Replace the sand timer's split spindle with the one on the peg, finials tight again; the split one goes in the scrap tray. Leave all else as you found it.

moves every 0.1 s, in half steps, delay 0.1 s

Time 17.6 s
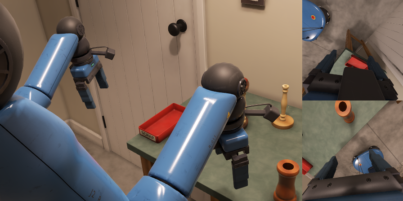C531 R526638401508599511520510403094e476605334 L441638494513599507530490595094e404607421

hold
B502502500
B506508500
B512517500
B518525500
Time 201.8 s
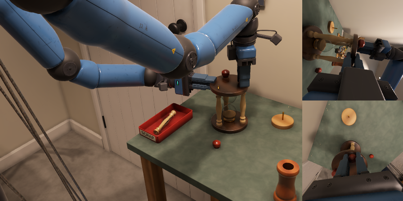C531 R553638491500600500496500400022e501581430 L534640500590500456500400500013e423603486

R500500500500604500500
R500500500500606500500
R500500500500608500500
R500500500500608500500
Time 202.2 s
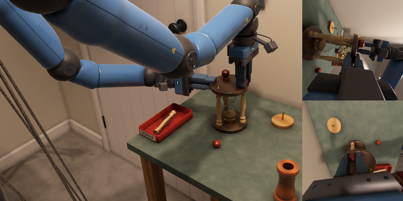C531 R553638491500600500430500429022e501581430 L534640500590500456500400500013e423603486

R500500500500608500500
R500500500500602500500
R500500500500564500500
hold
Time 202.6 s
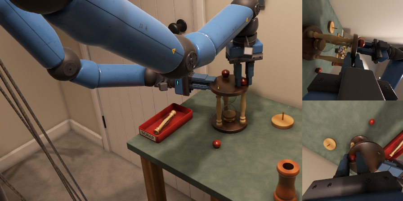C531 R553638491500600500400500501022e501581430 L534640500589500455500400500013e423603486

hold
hold
R500500500500502500513
hold
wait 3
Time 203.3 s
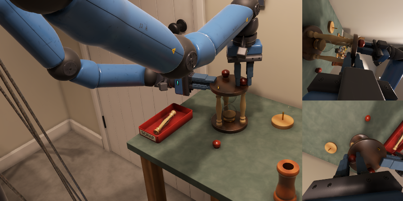C531 R553638491500600500400500510022e501581430 L534640500589500455500400500013e423603486

hold
R499490498
R499478498
R494468495500496497500
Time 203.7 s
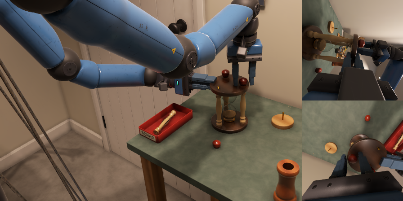C531 R553637491500600500401500510035e501581430 L534640500590500455500400500013e423603486

R485464486504488495500
R475474476505478494500
R469488468506472491500
R465498466506468488500
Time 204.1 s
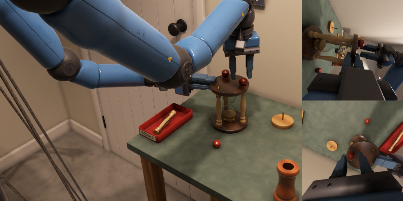C531 R550630488503600503400503501035e498586426 L534640500590500455500400500013e423603486

R464500465506466488500
R464502465507466490500
R463504467507468490500
R466508471506468488500
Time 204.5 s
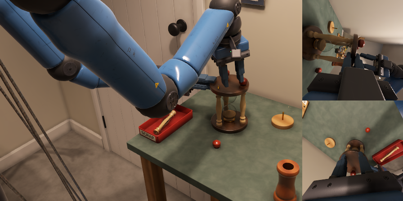C531 R542630480511599510404513476035e488597415 L534640500590500455500400500013e423603486

R471512474506468488500
R475520476504466492506
R476528478500466497500
R476538478496468501500
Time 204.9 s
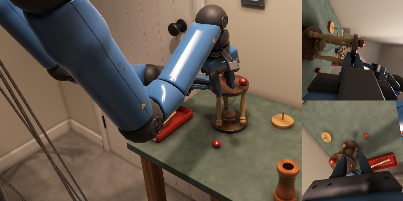C531 R535633474515597518414522453035e479604405 L534640500590500456500400500013e423603486

R479548481490468503500
R484560485486468505500
R490566490486468505500
R491570492488468504500
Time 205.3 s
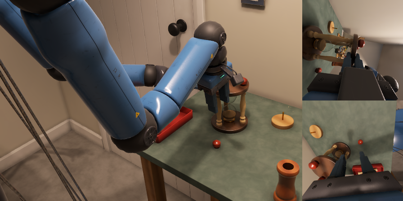C531 R531644470509599514429516432041e477605402 L534640500590500456500400500013e423603486

R491570492488468504500
R493568490486468505500
R494564492486470505500
R495554494491474504500
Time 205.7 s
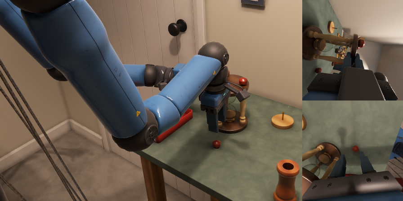C531 R529660468503600506448506415041e477605403 L534640500590500456500400500013e423603486

R496536495494482502500
R498518497497492500500
hold
R500500500500500500500
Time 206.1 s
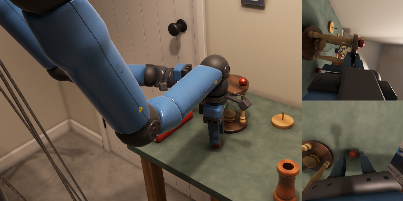C531 R529668467500600500460500408041e479604404 L534640500590500456500400500013e423603486

hold
hold
R499506498
R499516498
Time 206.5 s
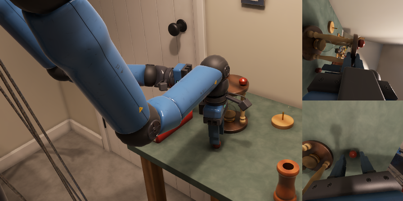C531 R529669467500600500460500408041e479604405 L534640500590500456500400500013e423603486

R498524501
R498526501
R500522500
R499516498
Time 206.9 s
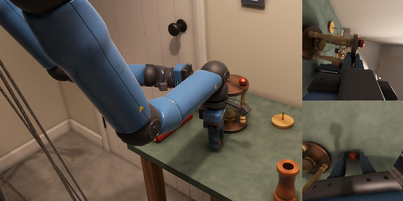C531 R528673467500600500460500408041e479604405 L534640500590500456500400500013e423603486

R499508498
R499504498
hold
R500498500500498500460
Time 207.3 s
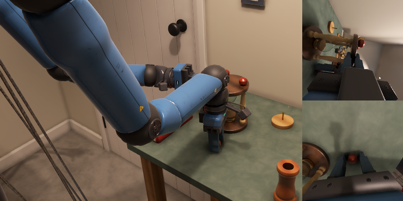C531 R528676467500600500460500408041e479604405 L534640500590500456500400500013e423603486

R500498500500498500460
R500500500500500500460
R500500500500500500464
hold
